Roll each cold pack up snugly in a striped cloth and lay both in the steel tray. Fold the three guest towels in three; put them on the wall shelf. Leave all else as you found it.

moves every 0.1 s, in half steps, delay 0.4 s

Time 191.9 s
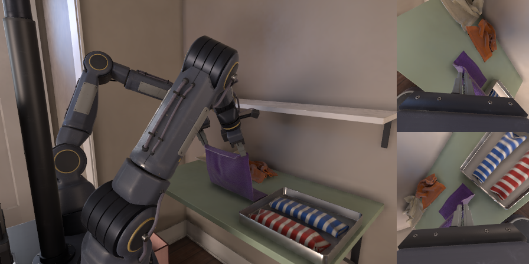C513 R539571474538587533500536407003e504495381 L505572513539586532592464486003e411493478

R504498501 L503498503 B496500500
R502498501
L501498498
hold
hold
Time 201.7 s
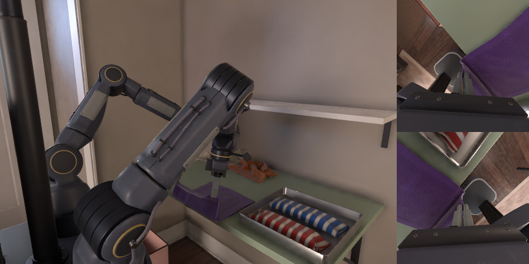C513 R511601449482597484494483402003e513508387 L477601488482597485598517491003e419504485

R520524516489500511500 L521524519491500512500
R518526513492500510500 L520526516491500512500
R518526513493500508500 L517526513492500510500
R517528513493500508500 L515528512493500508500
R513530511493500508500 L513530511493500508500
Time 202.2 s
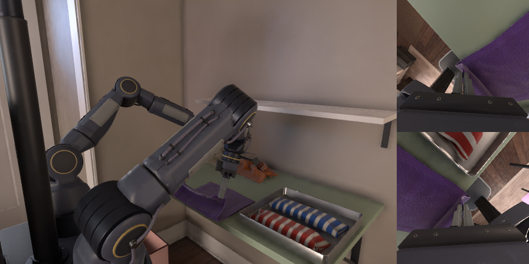C513 R517605455472593476496473404003e517519397 L483606494472593476596526489003e430515490

R512530509493500506500 L511530511495500509500
R508526507493500506500 L510526508495500507500
R505518504 L505518504
R502510501 L502510501499500502500
R500504500499500502500 L500504500499500502500
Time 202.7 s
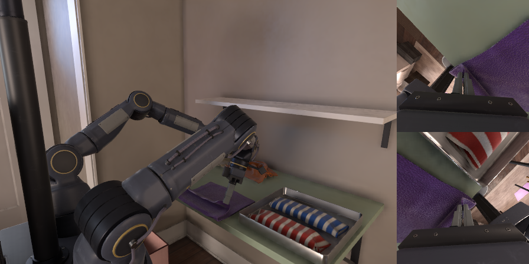C513 R522613458465588470498467406003e519532405 L488613498465588469593533487003e440528493

hold
hold
R499498497
hold
hold
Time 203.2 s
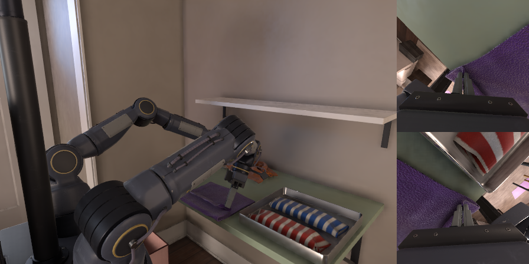C513 R523617460462587467500464407003e519539409 L489617499462587467592536486003e444534493

hold
R500498496
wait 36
R498498499500500500521 L499500497500500500521
hold
hold
R497500497 L498498499
hold
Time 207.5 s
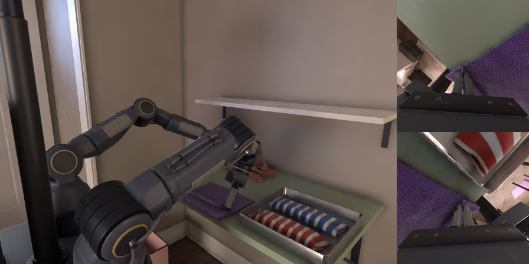C513 R523617459462586467500464407003e519539409 L489617499462587467592536486003e444534493

hold
hold
hold
hold
R504498501501500498500 L501500503501500498500
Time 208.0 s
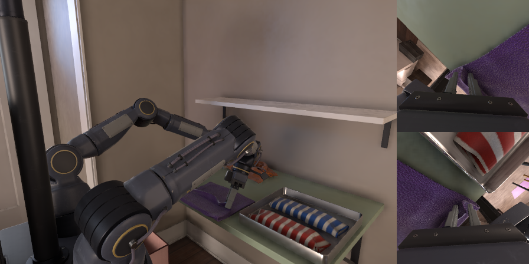C513 R523617459462586467500464407024e519539409 L489617499462586467592536486024e444535493

R509500505503500497500 L506500507503500497500
R517502513504500495500 L512500513504500495500
R523502517505500493503 L518502520507500494503
R527502519508500490500 L522502526508500490500
R527500519509500488500 L523500524511498489504
R525498518508510486500 L522498521512490492500
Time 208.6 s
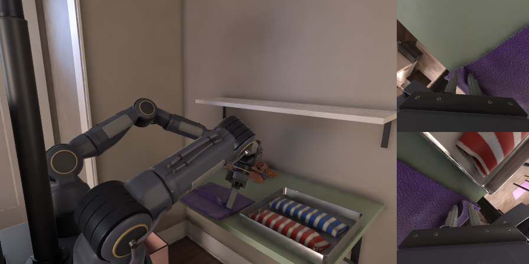C513 R524617460463587468499466406024e519539409 L490617500463587468593535487024e444535493

R521498517506520485505 L520498520514482492500
R520496516506526485500 L517496517515476493500
R518492513504526482500 L516492515517472494503
R515490512504526482500 L514490514517472494500
R515488512504528482503 L514490514515472493500
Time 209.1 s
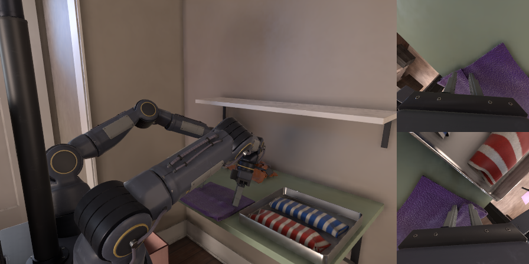C513 R531618465471592475492471405029e518541411 L496618506471592474596528494028e445536493

R514490509504528484500 L512490513515474493500
R515490510504528482500 L513490511515472493503
R514492508504528482500 L511490511515472493500
R514492508504528484503 L510492512515472493500
R512496509502528488500 L508494512512472496500
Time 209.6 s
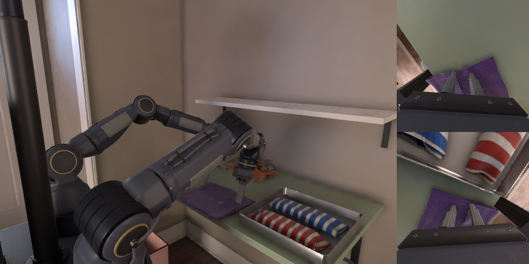C513 R536616469480597485465478409032e518536410 L500616511482597482595522521031e444532492

R512496509503530493500 L509496510510470497500
R510496508503532493500 L510498508505468498500
R511496506502532494500 L510496508505468498503
R508496507502532494500 L507498509505468498500
R509498505502532494503 L508498507505468498500
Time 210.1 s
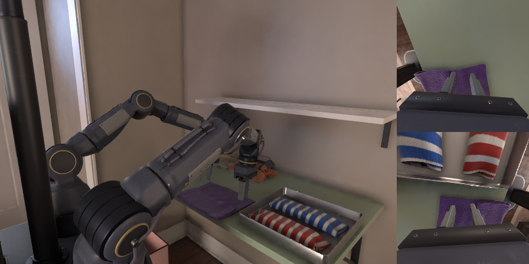C513 R540615472490599491441487421035e516531409 L504614514490599491587513547034e442527490

R509496505502532494500 L506496507505468498500
R509498505501532496500 L506496507505468498500
R509498505502532494500 L506498507505468498500
R507498505502532494504 L508498507505468498500
R506496507502532494500 L508498507505468498500
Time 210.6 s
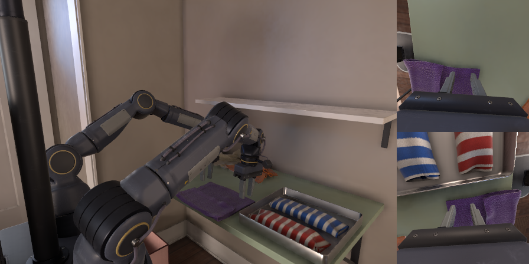C513 R543614474493600496419492442035e515530409 L506614517494600493570509571037e443527489

R509498505502530494500 L508498507505470498503
R509498505502532494500 L506498507505468498500
R509498505501532496500 L505498508505468498500
R511500506501532496500 L508498507505468498500
R509502504501530496500 L508502507503468497500
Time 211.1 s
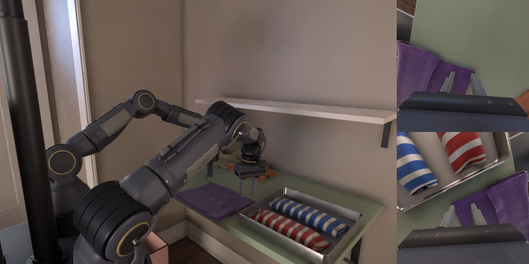C513 R545614476497600499406497467039e514530410 L508614519498600497546504589037e444526487

R509506504501528498500 L508506507501472498500
R507510503500526500500 L504510506500476500500
R506510502500518500500 L503510503500482500500
R502506501500510500500 L502506501500488500500
R500502500500504500500
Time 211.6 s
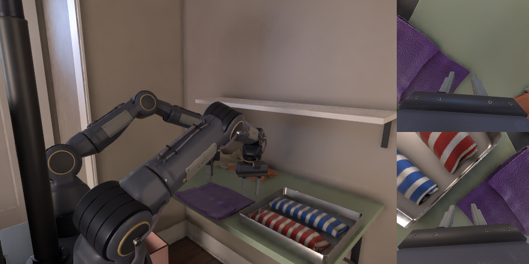C513 R548614478500600500400500495039e512530412 L511614521500600500519500598040e446526486

R499500497500502500500
hold
hold
hold
hold
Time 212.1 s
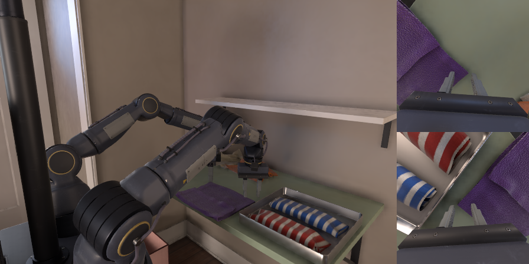C513 R549616479500600500400500507039e512533413 L512616522500600500507500600040e448529486

R498500499 L498500499
R499504497 L498504499
R499510497501500503500 L500510500497500501500
R498514495500500504500 L501514498496500500500
R498518495500500506500 L499516497494500500500
R498516495500500506500 L498516499
R498512495 L498512499497500501500
